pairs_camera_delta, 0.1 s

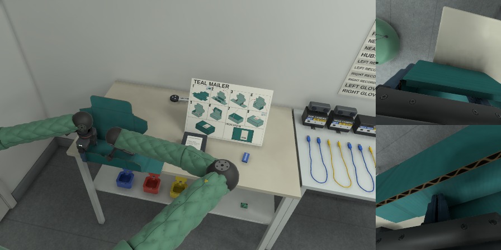R -284 140 1394, 13 42 90, -91 -31 27, 2. L -483 130 1384, -9 71 70, 22 -67 71, 100. Base. Camera 1891, 5 -72 -69

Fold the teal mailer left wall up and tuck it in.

R: position x=+2 y=+14 z=+12 rotation rx=-1.4 ry=-0.6 rz=-0.4 grip=-2 | L: position x=+9 y=-9 z=-14 rotation rx=-0.3 ry=-1.3 rz=-0.5 | base forward=+0 left=+0 turn_left=+0.0
